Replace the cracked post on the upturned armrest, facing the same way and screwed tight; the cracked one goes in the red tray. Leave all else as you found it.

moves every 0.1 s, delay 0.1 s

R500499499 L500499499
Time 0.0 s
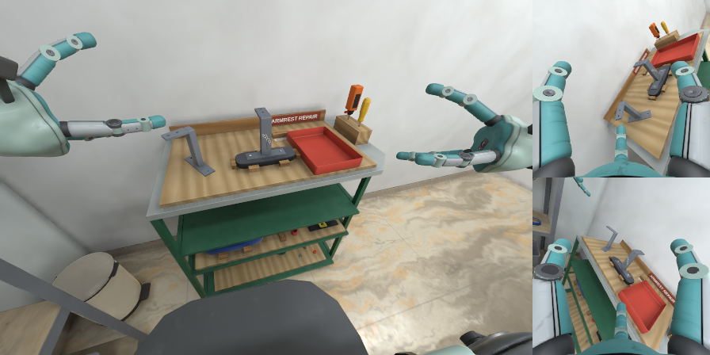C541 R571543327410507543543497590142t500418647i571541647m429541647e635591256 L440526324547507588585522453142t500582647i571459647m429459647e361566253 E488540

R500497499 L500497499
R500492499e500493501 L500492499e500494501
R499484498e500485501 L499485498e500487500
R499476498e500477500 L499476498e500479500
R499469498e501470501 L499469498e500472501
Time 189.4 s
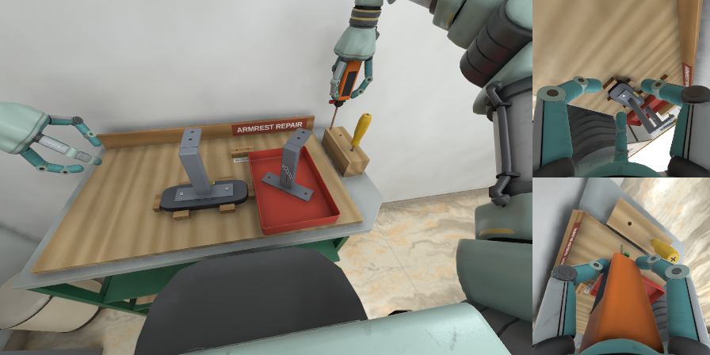C549 R555559383499600501523501403041t500472646i528515646m477512646e582515318 L398573327539588526496473596062t500539641i533480641m466480641e359551250 E492548

R530507510500504500500t501527487
R516505504501503499500t501527487
Rt501527487
Rt501527487
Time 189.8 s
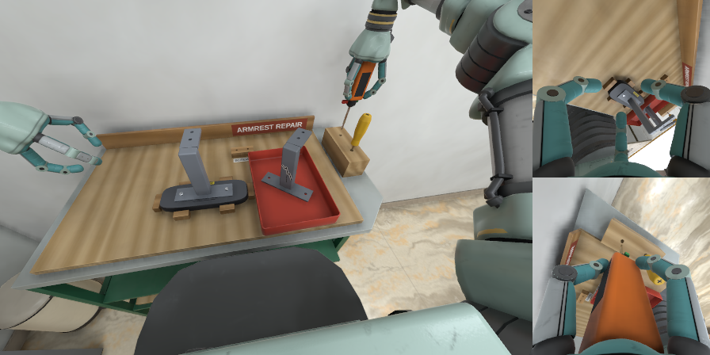C549 R565562386499600500519501402041t500472646i528515646m477512646e582517318 L398573327539588526496473596062t500539641i533480641m466480641e358551249 E492548

Rt501527487
R501498498t501527487
Rt501527487
Rt501527487
Rt501527487
Rt501527487i457479471
Rt501527487m537482473
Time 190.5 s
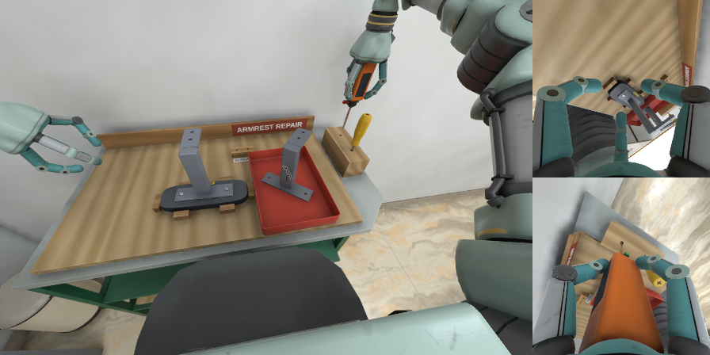C549 R565562386500600501519501402041t500472646i528515646m477512646e583517318 L398573327539588526496473596062t500539641i533480641m466480641e358551250 E492548

Rt501527487
hold
Rt501527487
Rt501527487
R500498497t501527487
R499498497t501527487
Rt501527487
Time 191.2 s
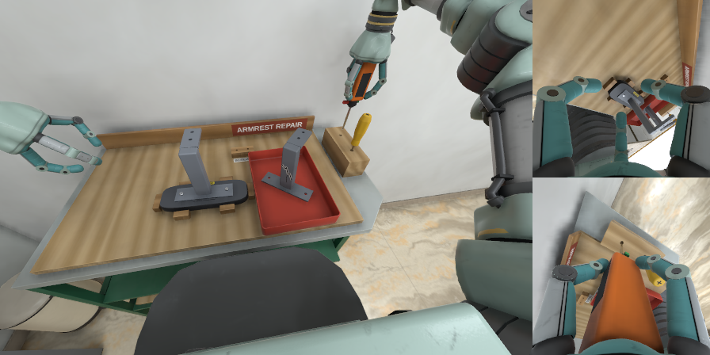C549 R565562386500600501519501402041t500472646i529515646m478513646e583517318 L398573327539588526496473596062t500539641i533480641m466480641e358551250 E492548

Rt501527487
Rt501527487
Rt501527487
Rt501526487
Rt501526487
R501502498t501527487
R501509498t501527487
R501514497t501526487
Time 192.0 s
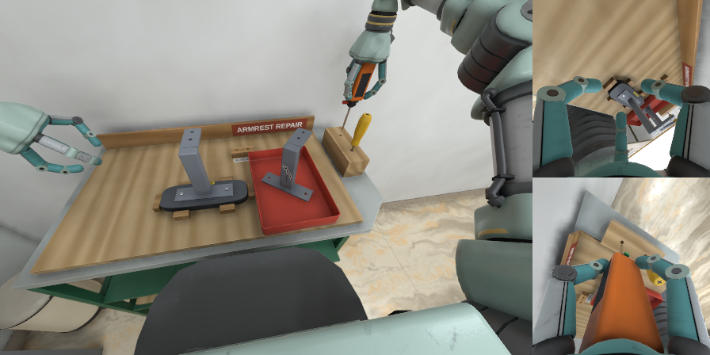C549 R565562386500600501519501402041t500472646i529515646m478513646e583517318 L398573327539588526496473596062t500539641i533480641m466480641e359551250 E492548

R501516497t501526487
R501516498t501526487
R501516498t501527487
R501521498t501526487
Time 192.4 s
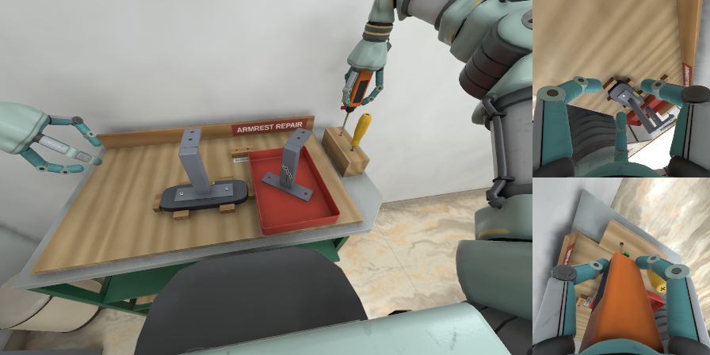C549 R565567386500600501519501402041t500472646i529515646m478513646e585520318 L398573327539588526496473596062t500539641i533480641m466480641e358551250 E492548

R500528498t501526487
R500532498t501526487
R500531499t501526487e506524505
R501526498t501526487
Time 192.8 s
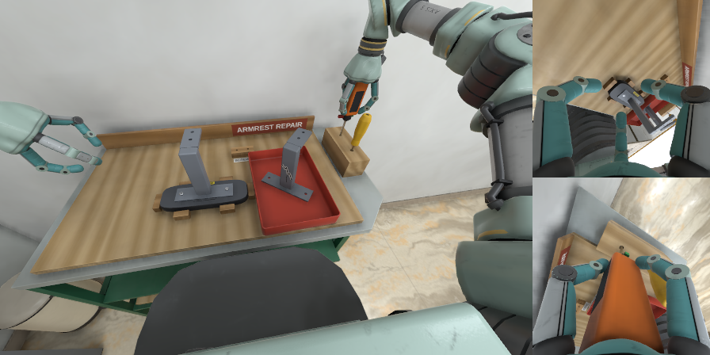C549 R565575386500600501519501402041t500472646i529515646m478513646e588524319 L398573327539588526496473596062t500539641i533480641m466480641e358551250 E492548

R501519499t501526487
R501511498t501526487
R501505498t501526487
Rt501526487
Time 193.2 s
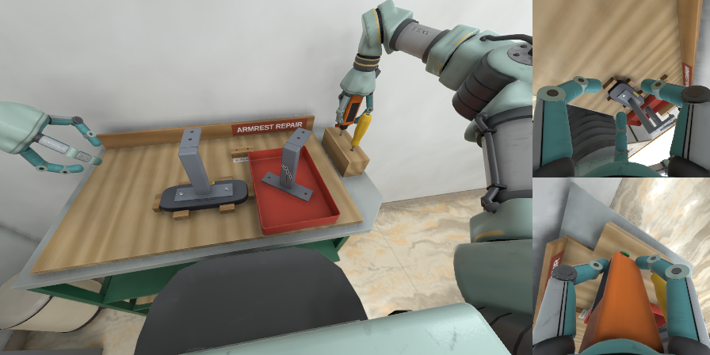C549 R565583386500600501519501402041t500472646i529515646m478513646e591530319 L398573327539588526496473596062t500539641i533480641m466480641e358551250 E492548

Rt501526487
Rt501526487
Rt501526487i457480471
Rt501526487
R500500498t501514495i475489489m521490489
Rt500499500i499500500m501500500
Rt500498500i501501500m499501500
Rt500498500i502501500m498501500
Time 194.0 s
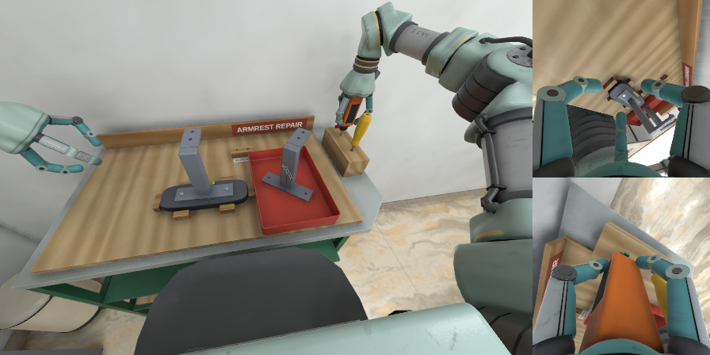C549 R565583386500600501519501402043t500471646i529515646m477513646e591530320 L398573327539588526496473596062t500539641i533480641m466480641e359551250 E492548

R501500499t500497500i502501500m498501500
Rt500492500i505504500m491505500
Rt500486500i511508500m485509500
Ri508506500m487508500
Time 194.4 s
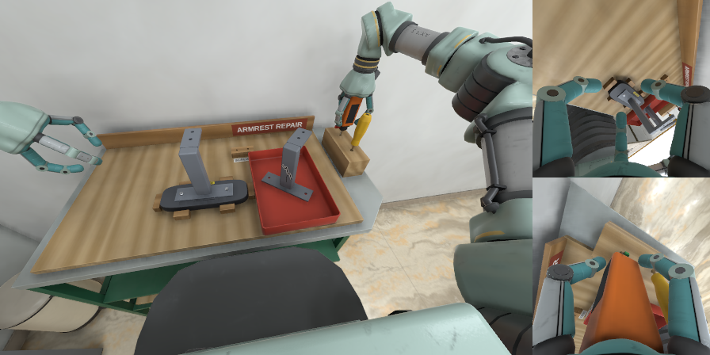C549 R565583386500600501519501402055t500465646i534518646m471516646e591530320 L398573327539588526496473596062t500539641i533480641m466480641e359551250 E492548

Ri504503500m492505500
Rt500497501
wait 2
R501491499
R501480499
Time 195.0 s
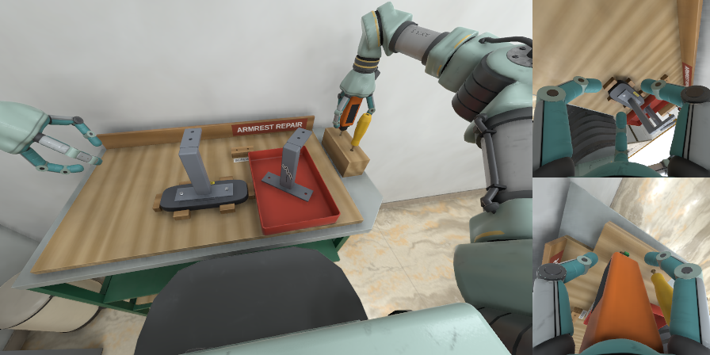C549 R565583386500600501519501402075t500454647i540522647m461522646e591530320 L398573327539588526496473596062t500539641i533480641m466480641e359551250 E492548

R501463499
R500448498
R500436498
R500431495
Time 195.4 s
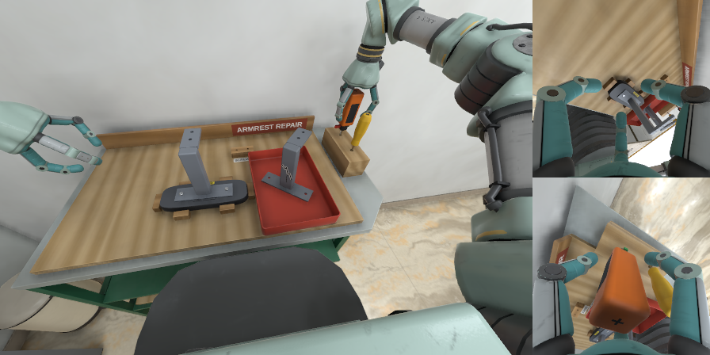C549 R565575386500600501519501402075t500454647i540522647m461522646e589525319 L398573327539588526496473596062t500539641i533480641m466480641e358551250 E492548

R503438484503500500500
R505449471505500499500
R509462456508500498500
R511472444509500498500
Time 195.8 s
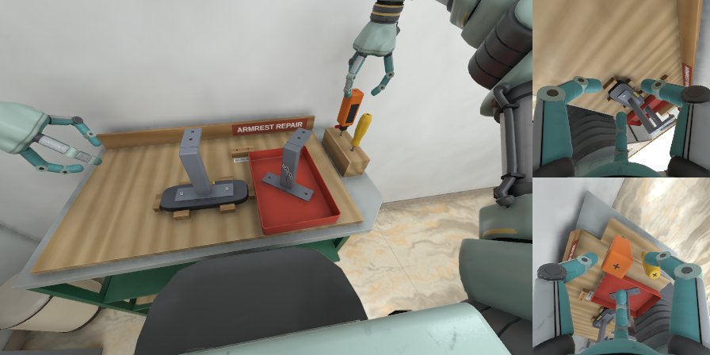C549 R566555383500600503519503402075t500454647i540522647m461522646e586514316 L398573327539588526496473596062t500539641i533480641m466480641e359551250 E492548

R512479436510500498500
R512484430509500498500
R512487427509500498500
R512489425509500497500
